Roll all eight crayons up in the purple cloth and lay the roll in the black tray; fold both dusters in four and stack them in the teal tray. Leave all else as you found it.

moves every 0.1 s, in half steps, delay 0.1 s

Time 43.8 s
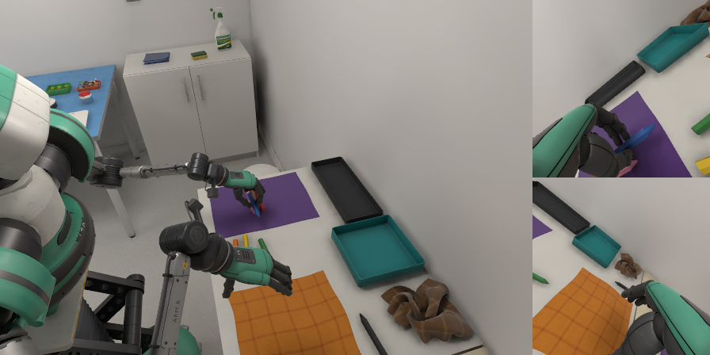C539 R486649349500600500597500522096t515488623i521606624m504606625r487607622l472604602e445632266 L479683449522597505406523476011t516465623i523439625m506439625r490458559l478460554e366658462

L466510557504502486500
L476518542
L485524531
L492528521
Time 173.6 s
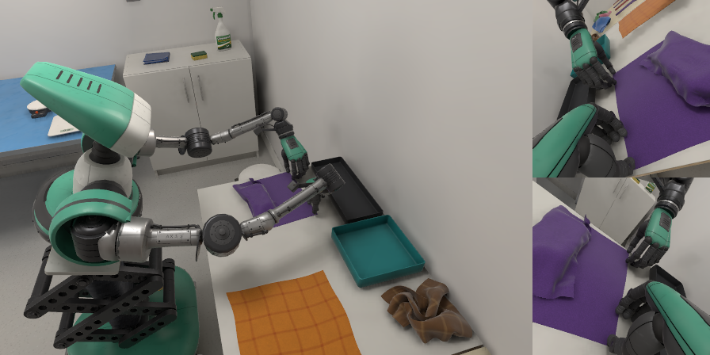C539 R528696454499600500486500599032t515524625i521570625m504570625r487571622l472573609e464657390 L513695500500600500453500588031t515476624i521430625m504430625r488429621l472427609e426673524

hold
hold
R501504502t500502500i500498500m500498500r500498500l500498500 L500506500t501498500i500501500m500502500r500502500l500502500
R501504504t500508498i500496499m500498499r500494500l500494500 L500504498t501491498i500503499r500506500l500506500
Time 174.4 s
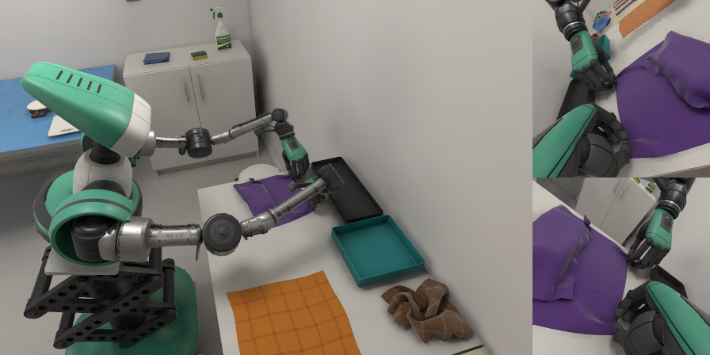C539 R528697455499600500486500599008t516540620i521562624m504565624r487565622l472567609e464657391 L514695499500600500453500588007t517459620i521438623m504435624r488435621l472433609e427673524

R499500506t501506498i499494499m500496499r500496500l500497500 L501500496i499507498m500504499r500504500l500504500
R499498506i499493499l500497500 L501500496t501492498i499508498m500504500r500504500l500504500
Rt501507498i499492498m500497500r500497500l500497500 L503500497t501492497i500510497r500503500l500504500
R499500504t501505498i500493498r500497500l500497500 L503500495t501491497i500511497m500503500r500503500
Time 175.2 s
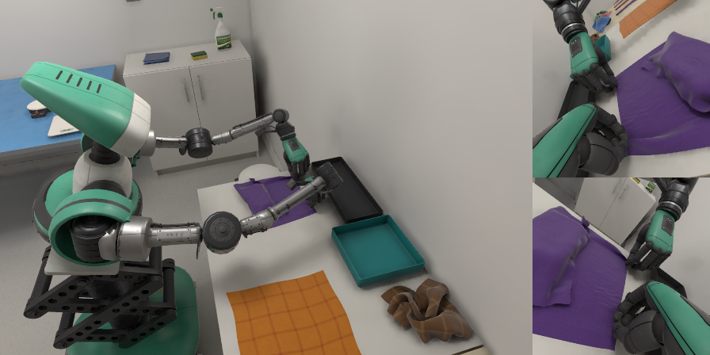C539 R527696457499600500486500599003t515540623i521557624m504559625r487555622l472557609e463657393 L515695498500600500453500588000t516452619i521441625m504445623r488443621l473441609e427672523

Rt500502501i500497501m500496500r500495500l501494500 Lt502487494m500503499
R502504500t500503501i500496501m500495500r500494500l501495500 Li500515495r500502500l500502500
Rt500504500i500495500m500495500
Rt500505500i500494499m500495500 Li499516494m501502499l500501500
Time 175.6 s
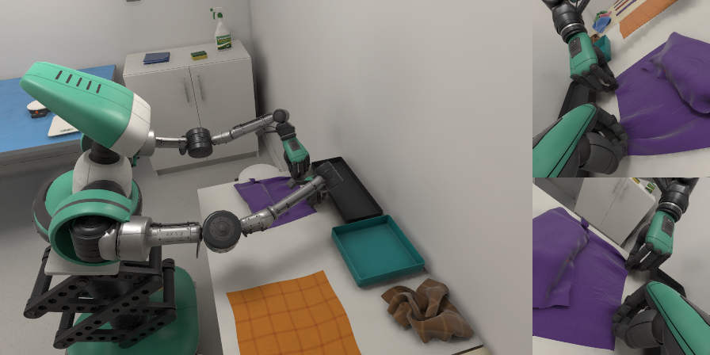C539 R528696458499600500486500599000t515541625i521554626m504554625r487549622l473550610e463656393 L515695497500600500453500588000t516451620i521441625m504447623r488446621l472444609e428672522

Rt500505500i500493499m500494500 Lt502486493r500501500l500501500
Rt500506498i500495499m500498499
Rt502518493i499487495m501494497
Rt503530487i498482492m501491495
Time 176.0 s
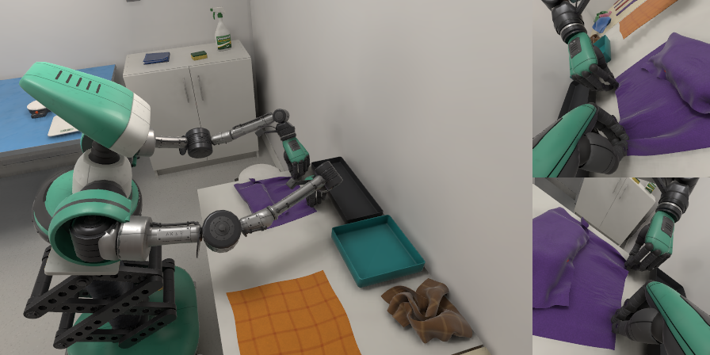C539 R527696458500600500486500599000t515543625i522552626m504550626r487547622l473549609e463656393 L515695497500600500453500588000t516451620i521441625m505447622r488447621l472445609e428672522

Rt504532486i497481492m501490496
hold
hold
Rt505529486m501491495
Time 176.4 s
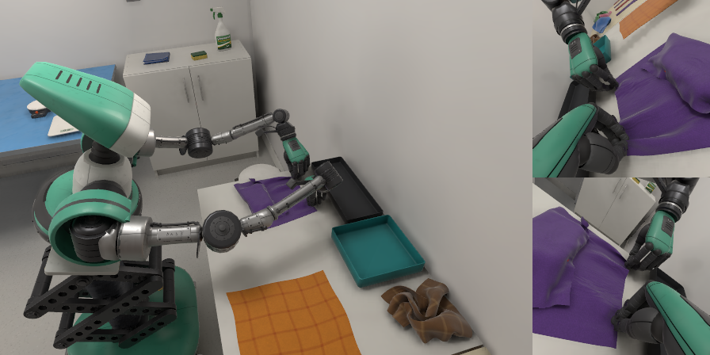C539 R528696458500600500486500599000t514547625i522550626m504548626r487547622l473549609e463656393 L515695497500600500453500588000t516451620i521441625m505447622r488447621l472445609e428672522

hold
R499500498
R499490498
R500486498t504524489i498484493m500494496r500502500l499502500
R502490500t502506496i499498498m499505498r500509500l498508501
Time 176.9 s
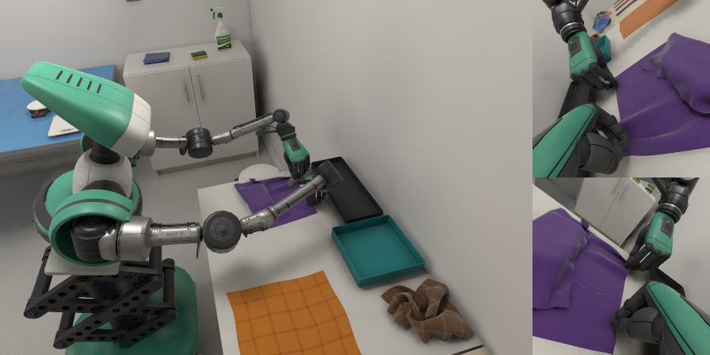C539 R527695458500600500486500599000t514547624i522551626m504549626r487547622l473549609e464656393 L515695497500600500453500588000t516451620i521441625m505447622r488447621l472445609e428672522

R501498502502500500500t502486500i501513500m500516500r499518501l498517501
Rt503479500i503517499m500522502r500522501l500517500
R500500500502500499500t502478501m500515501r501514500
R500500500504500499500m500507499r501507499l501507499
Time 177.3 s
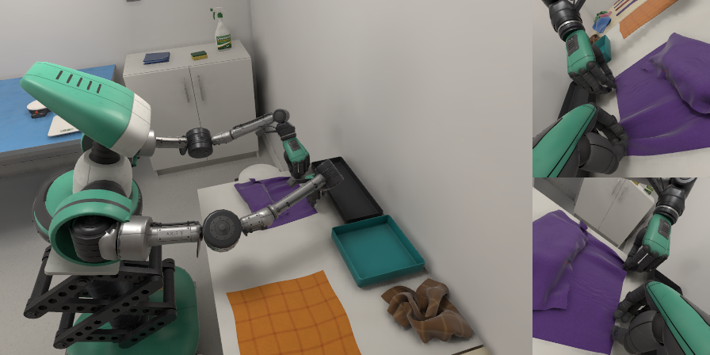C539 R528694458500600501486499599019t515532624i521565625m504567627r487567623l471566610e464655393 L515695497500600500453500588000t516451620i521441625m505447622r488447621l472445609e428672522

R502500500l501505499
R501500502502500500500
R501498502502500500500
R500500502504500501500l500501500
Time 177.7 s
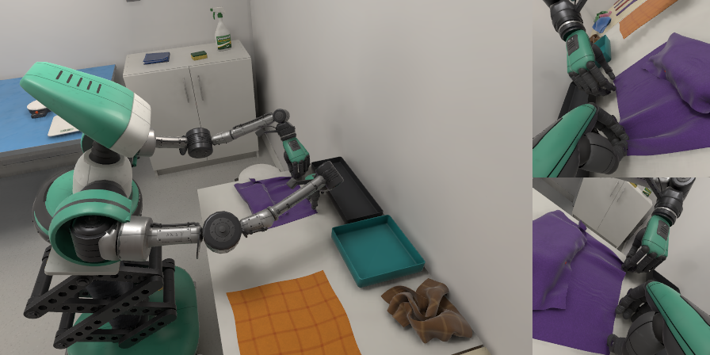C539 R528694458500600503486497599032t515524624i521570625m504570625r488571622l473572609e464656393 L515695497500600500453500588000t516451620i521441625m505447622r488447621l472445609e428672522

R500502500
R500506500
R500506500
R500506500
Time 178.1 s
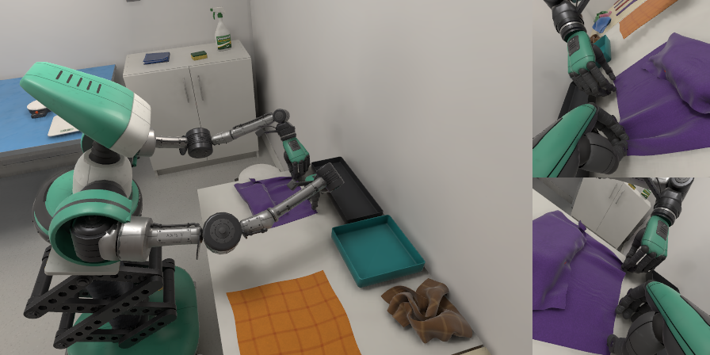C539 R528695458499600505486495599032t515523624i521570625m504570625r488571622l472573609e464657392 L515695497500600500453500588000t516451620i521441625m505447622r488447621l472445609e428672522

R500506500
R500508500
R500506500
hold
L500504500
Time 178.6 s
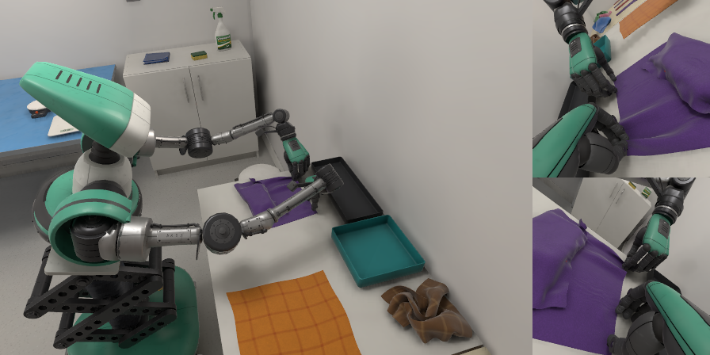C539 R528696458500600505486495599032t515524624i521570625m504570625r488571622l472573609e463657393 L515695497500600500453500588000t516451620i520441625m505447622r488447621l472445609e428672522

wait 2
R500506502t500502500i500499500r500495500l500496500
R501506504t500509498i500496499m500498499r500494500l500495500
R501506504t500504500i500496500m500495500r500496500l500496500
R499506504t500506499i500497500m500499500r500498500l500497500
R499504504t501513496i500493498m500497499r500498500
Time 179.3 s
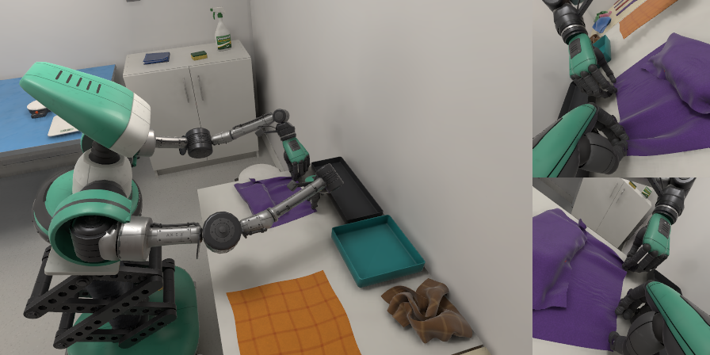C539 R528696459500600504486496599024t515529623i521567625m504568625r488566622l472568609e463657393 L515695497500600500453500588000t516451620i520441625m505447622r488447621l472445609e428672522

R499504504t503524492i499487496m500494498r500497500l500497500
Rt503522492i499488496m500493498
R501500504m500494499r500498500l500497500
R501500504t501510496i500492498m501496499r500497500l500497500
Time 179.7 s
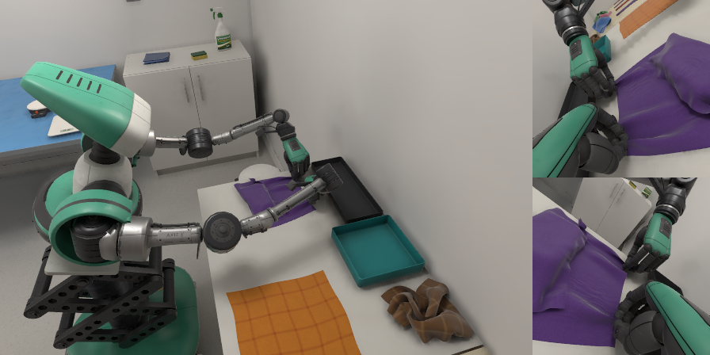C539 R528697460499600505486495599000t517546619i520558623m504562623r488563622l472565609e463657394 L515695497500600500453500588000t516451620i520441625m505447622r488447621l472445609e428672522

R499500504m501497500r500496500l500497500
R499500504t501510496i500490498m500497500l500497500
R499500504t501511495i500489497m500497500r500497500l500497500
Rt501512495m500497500r500497500l500497500
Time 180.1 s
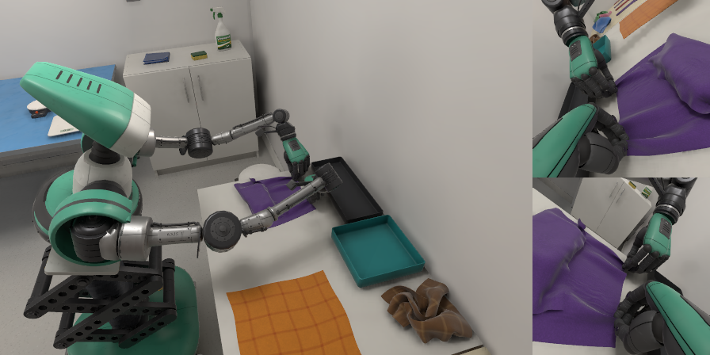C539 R528697460499600505486495599000t517547619i521559624m505558623r488560622l472562609e463657394 L515695497500600500453500588000t516451620i520441625m505447622r488447621l472445609e428672522

R500500502i499488496m500497500r500497500l500497500
Rt502512495
Rt502512494i499487495m500497499r500498500l501498500
Rt502513494i499486495r500498500l501498500
hold
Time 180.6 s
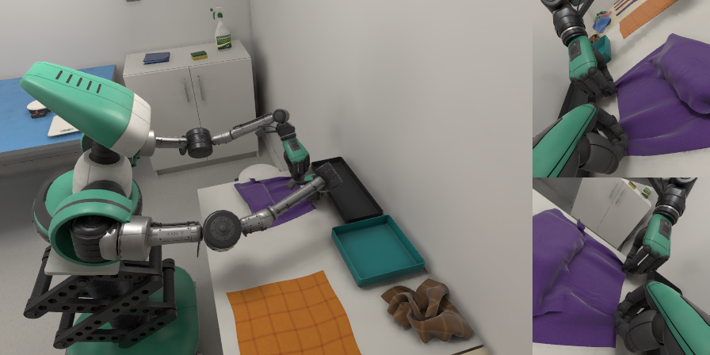C539 R528697461499600505486495599000t516548619i521558625m504554623r488555622l473557609e463657395 L515695497500600500453500588000t516451620i520441625m505447622r488447621l472445609e428672522

hold
Rt502514494m500498500r500499500l500499500
R500498500i499485495 L500500502
R498492500m500497499r500499500l500499500 L496494501
R495484497t502515493i499484494r500498500l500498500 L494486501
R493478496i499484494m500496499 L494480499
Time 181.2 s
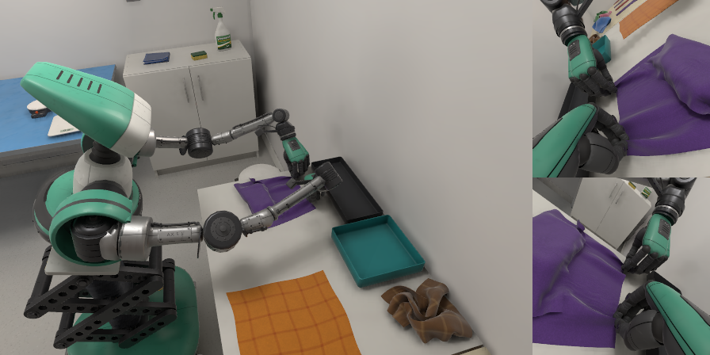C539 R527696461499600505486495599000t515548620i521558625m504553623r488554622l473555609e463657394 L515695497500600500453500588000t516451620i520441625m505447622r488447621l472445609e427672522

R493476494500500498500 L492478498500500498500
R493474494501500496500t503516492r500499500 L490476500501500496500
R491472494501498494500i500483493l500499500e501496469 L489472502501500494500
R489470493503500495500r500499500 L487468501502500492500
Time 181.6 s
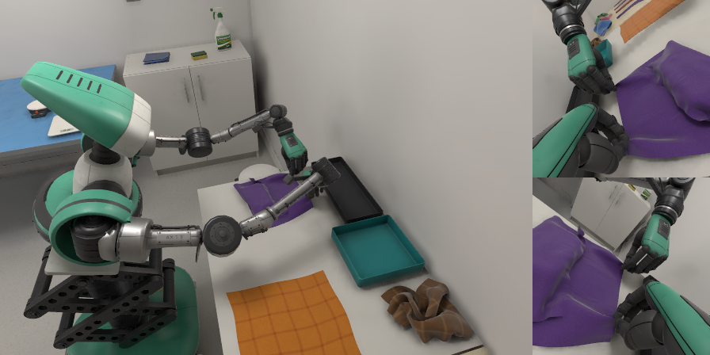C539 R526690460502600505486495599000t515549620i520558626m504552624r488552622l473554609e464657390 L513690497502600500453500588000t516451620i520441625m505447622r488447621l472445609e427672524

R485468492503500495500 L484466498502500492500
R481468492504500493500 L482466496503500495500
R481466492502500492500m500497498 L482466496503498495500
R480468491501500494500 L481466495502500492500
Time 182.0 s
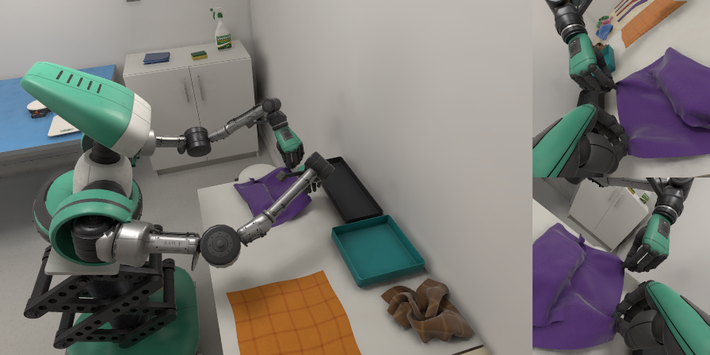C539 R523684459507600507485494599000t516549620i523558626m504552623r488551622l473553609e464657383 L510683497506600502453501588000t516451620i520441625m505447622r488447621l472445609e425673526

R478468491503500495500 L477466494502500492500
R478468491503500495500m501497499 L475468492501500494500
R476470490502500492500 L473470492501500494500
R472472489502500492500 L471472491504500493500
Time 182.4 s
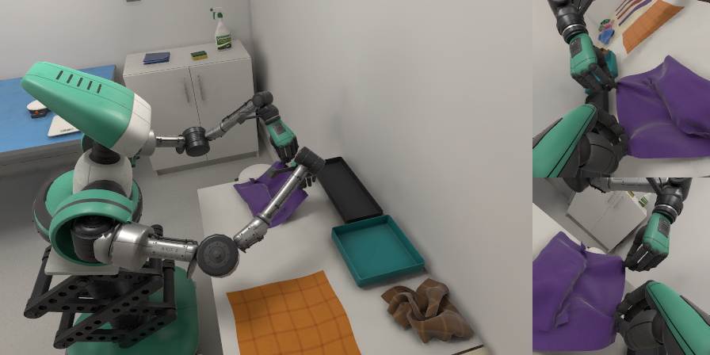C539 R519677457512599509485493599000t516550620i523558626m504552623r488551622l473553609e463658376 L506676495512599504453502588000t516451620i520441625m505447622r488447621l472445609e423675529

R468474488504500493500 L469474491504500493500
R466476488504498493500 L468476488502500492500m500502499
R466480488504498493500 L466478488502500492500
R468480488504500493500 L466480488504500491500
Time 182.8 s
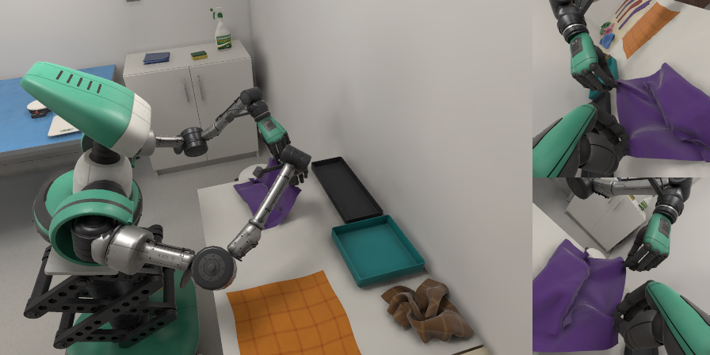C539 R512671454519598511484492598000t516550620i523558626m505552623r488551622l473553609e461659368 L498670493519598506453504588000t516451620i520441625m505447622r488447621l472445609e420676531

R468484488502500492500e490498465 L467484490504500493500
R468488488502500492500 L468486488502500492500
R468492488504500493500 L468490488502500492500
R468494488504500493500 L470494489502500492500
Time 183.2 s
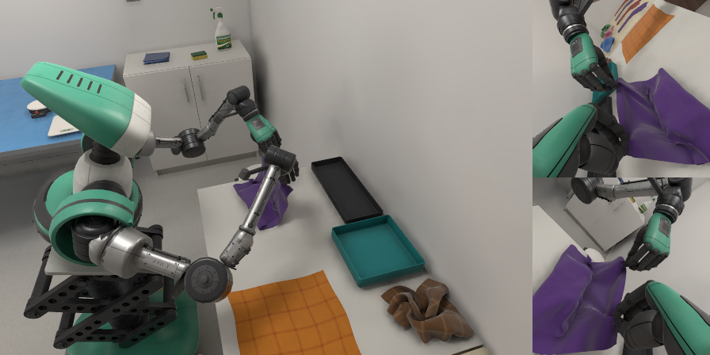C539 R505667452525596513484491598000t516550620i523558626m505552623r488551622l473553609e459659361 L491667490526596509453505588000t516451620i520441625m505447622r488447621l472445609e417679533

R468494488504500493500 L468496488502500492500
R466496488504500493500 L467496490504500493500
R466500488502500492500 L465498490504500493500
R464504487502500492500 L464502487502500492500
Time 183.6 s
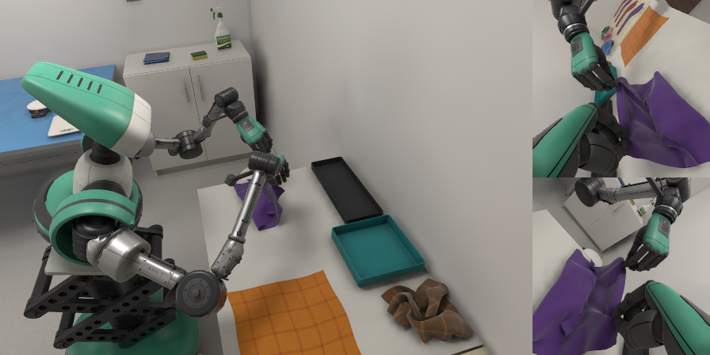C539 R498666449531594516483489598000t516550620i523558626m505552623r488551622l473553609e456661354 L485666488532594511453505588000t516451620i520441625m505447622r488447621l472445609e413682535

R464506487504500493500 L464506487502500492500
R462508487503500495500 L464508487503500495500
R462510487501498494500 L462510487503500495500
R462510487501500494500 L462510487502500492500
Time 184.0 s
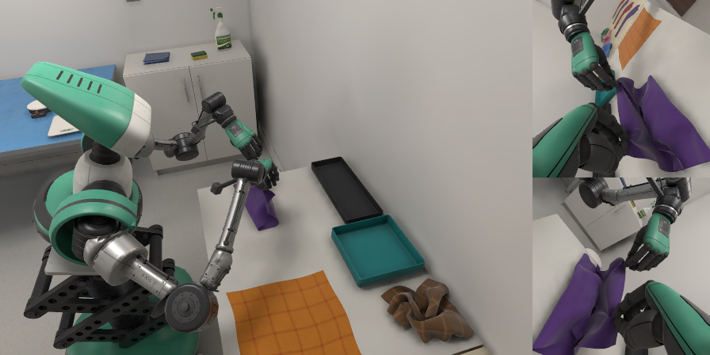C539 R490668446537591518483488598000t516550620i523558626m505552623r488551622l473553609e451663347 L477667485537592513453506588000t516451620i520441625m505447622r488447621l472445609e409685537

R471506491501500494500 L471506491501500494500
R487504495 L485502494
hold
R500500500
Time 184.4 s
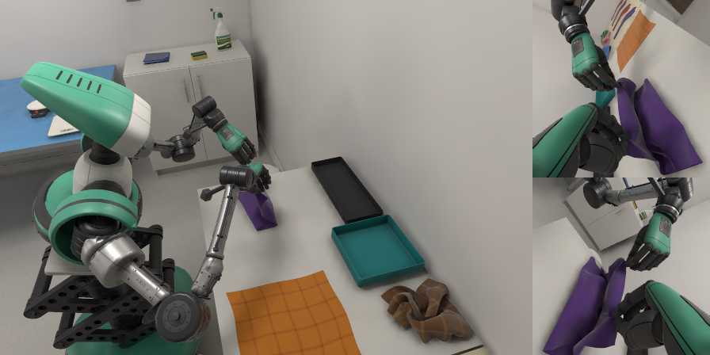C539 R486669445540590518482488598000t516550620i523558626m505552623r488551622l473553609e448663342 L472669484540591514454507588000t516451620i520441625m505447622r488447621l472445609e405688539

hold
hold
hold
hold
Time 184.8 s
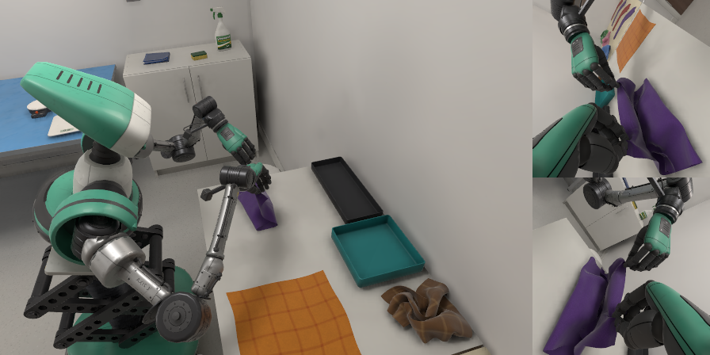C539 R486669445540590518482488598000t516550620i523558626m505552623r488551622l473553609e448663342 L472669484540591514454507588000t516451620i520441625m505447622r488447621l472445609e405688539

R498500500 L498500500
R491504496502500499500 L489502495500500498500
R482508490503500497500 L477506493503500497500
R476508488503500497500 L472508489503500497500
R476510490503500497500 L474510490503500497500
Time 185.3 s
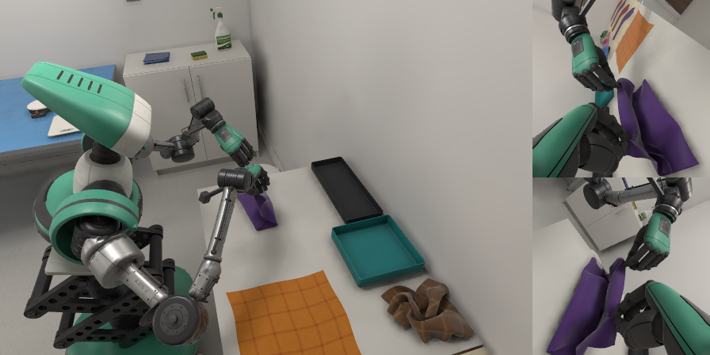C539 R484670444540590519482487597000t516550620i523558626m505552623r488551622l473553609e446664340 L471669483541590514454507588000t516451620i520441625m505447622r488447621l472445609e403689539

R478514491 L477514493
R480514491 L479516493
R481516493 L481516493
R483516494 L481516493
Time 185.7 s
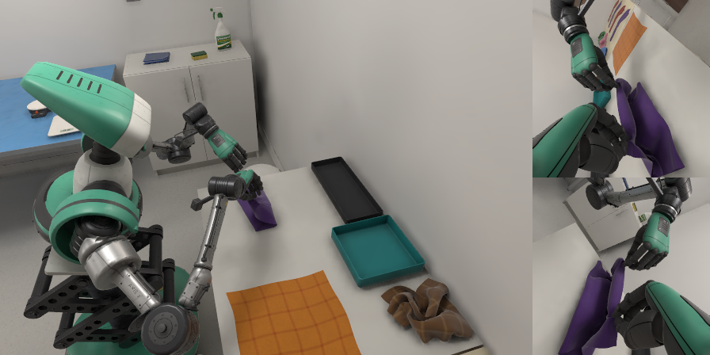C539 R479673442542588520481486597000t516550620i523558626m505552623r488551622l473553609e442664335 L465672481542589515454506589000t516451620i520441625m505447622r488447621l472445609e399691540

R483518494 L483518494
R483520494 L485518494
R485522494e485494484 L485520494
R487522495 L487522495
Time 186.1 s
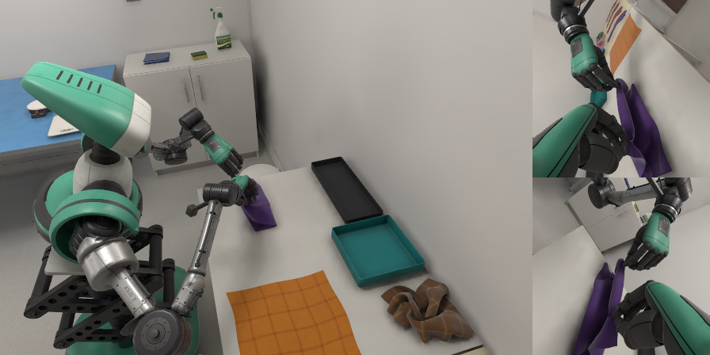C539 R475677441542588520481486597000t516550620i523558626m505552623r488551622l473553609e439664332 L461676480542589515454507589000t516451620i520441625m505447622r488447621l472445609e395693540

R489522495 L489524495
R489524495 L491522496
R491524496 L492518498
R491522496 L496510499
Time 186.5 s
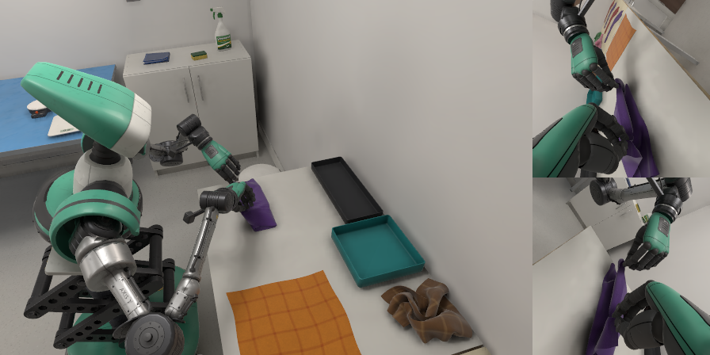C539 R473682440542588520481486597000t516550620i523558626m505552623r488551622l473553609e436663329 L459682479542589515454506589000t516451620i520441625m505447622r488447621l472445609e390695541

R494512499 L498504500
R498504500
L500500500
hold
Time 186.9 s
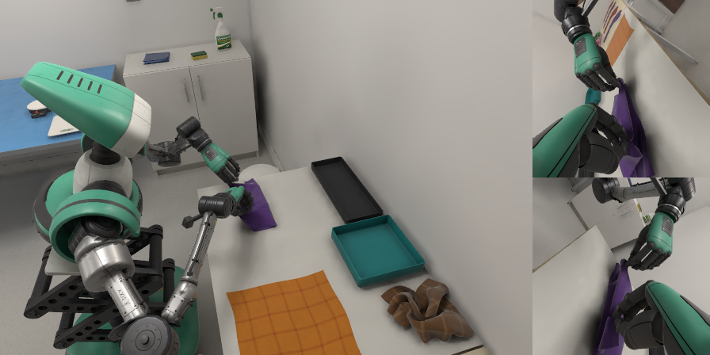C539 R472686439542588520481486597000t516550620i523558626m505552623r488551622l473553609e434663328 L458683479542589515454506589000t516451620i520441625m505447622r488447621l472445609e388696541

L500502500
R502506500499500504500 L500510500499500504500
R504512501496500509500 L500520502496498507500
R504516501495500511500 L500522502495498511500
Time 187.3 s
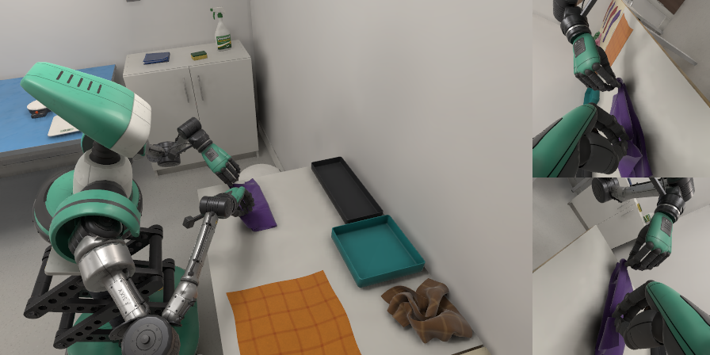C539 R472687439540589520482487597000t516550620i523558626m505552623r488551622l473553609e434664329 L458685478541590515454506589000t516451620i520441625m505447622r488447621l472445609e388696541

R504516501496500509500 L500522502495500511500
R504514499496500507500 L502518500498500508500
R504512499 L501516502
R502512500500500502500 L501514502500500502500
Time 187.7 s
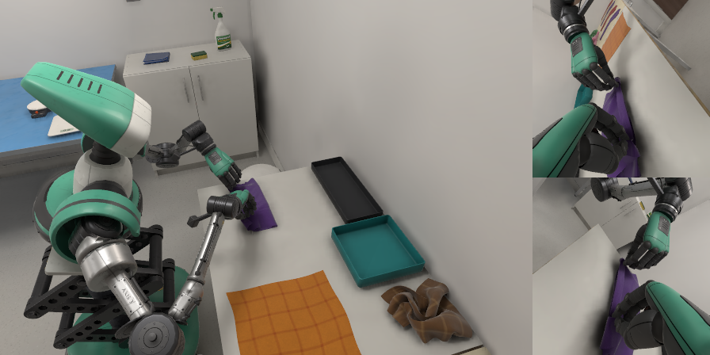C539 R473690439534592517482488598000t516550620i523558626m505552623r488551622l473553609e436666331 L458689479534593513453505588000t516451620i520441625m505447622r488447621l472445609e386697541

R502514500500500502500 L501514502
R504514501499500504500 L502512500500500502500
R504512501 L502512500499500504500
hold
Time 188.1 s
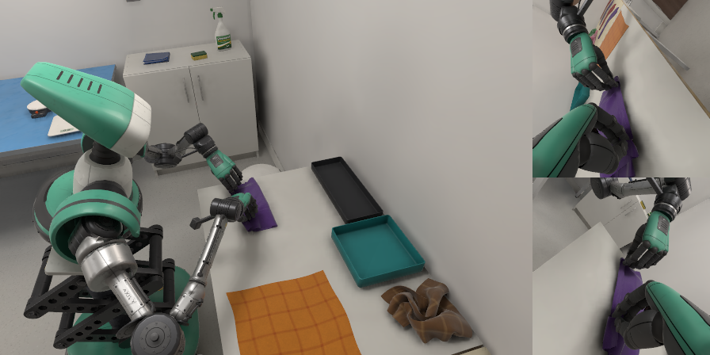C539 R473693439532593517483489598000t516550620i523558626m505552623r488551622l473553609e436667331 L459693479533594512453505588000t516451620i520441625m505447622r488447621l472445609e385698541

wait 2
L500500500
hold
R500500498 L500500502t502486494m500502500
R501500496t501508496i498488495m500500499r500502500l500502500 L499498504t501493497i500512496m500500501r500498500l500498500
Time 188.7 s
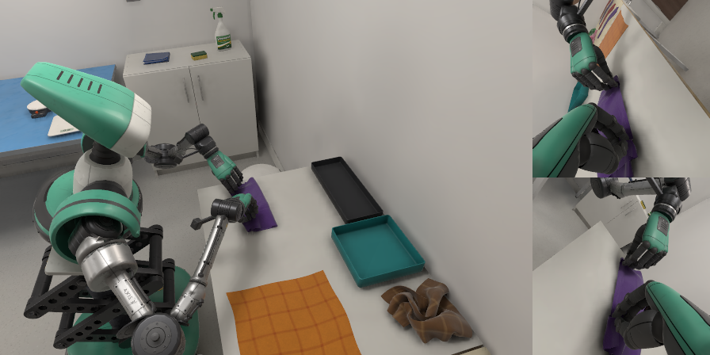C539 R474694439532593517483489598000t516550620i523558626m505552623r488551622l473553609e436667331 L459693479532594512453505588000t516451620i520441625m505447622r488447621l472445609e384698541

R501500494t500494502i498497498m500505501r500507500l499507500 L499498504t500506502i500504498m500495501r500494500l500494500
R501500494t499484504i498503500m500509502r500508499l500507500 L497500505t499516505i500499500m500492502r500492500l501493500
R501500494i499500500m500506502r500506500l500506500 L497500505i500500499m499494502r500495500l500495500
R501498494t500481503i500506500m500508501r500509500l500508500 L497498505t500517503i500493500m499492501r500492500l500492500
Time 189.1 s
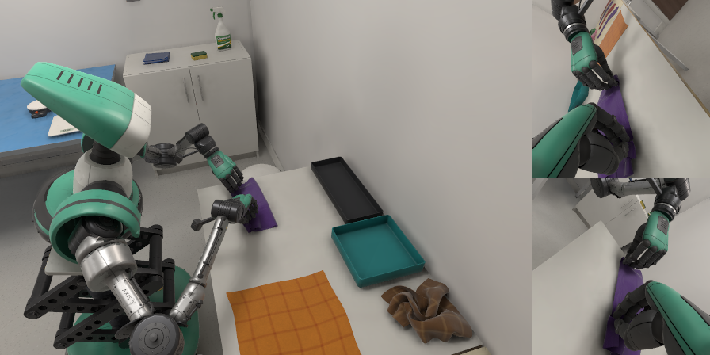C539 R474694438532593517483488598000t515544622i521559625m504556624r488556621l472558609e436667331 L459693480532594512453505588000t515457622i521441625m505443624r488442621l472440609e384698541

R501498494i500508500m500508500r500510500l500509500 L497498505i500492500m500492500r500492500l500492500
R499498494t500493500l500508500 L497498505m500494500
R499496494 L497496505l500497500
R499492494500500502500 L494492507500500502500
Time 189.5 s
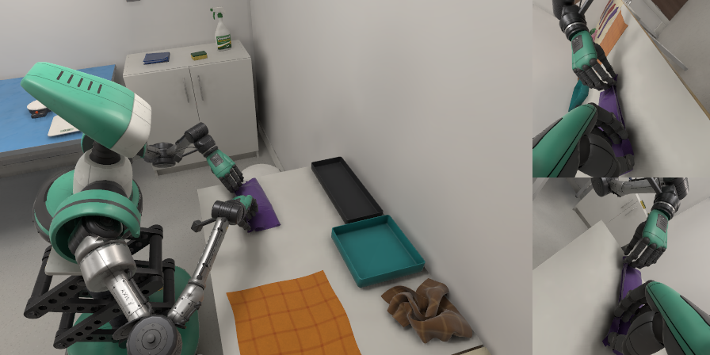C539 R474694437532593517483489598025t515526625i521566625m504566625r488567621l472568609e435666330 L458693481532594512453505588025t515473625i521433625m504433625r488433621l473431609e382697542

R500488492499500504500 L494488507497500503500
R502484492499500506500 L497484505497500503500
R502480492497500505500 L496482507499500506500
R506476491496500507500 L498476510498500510500
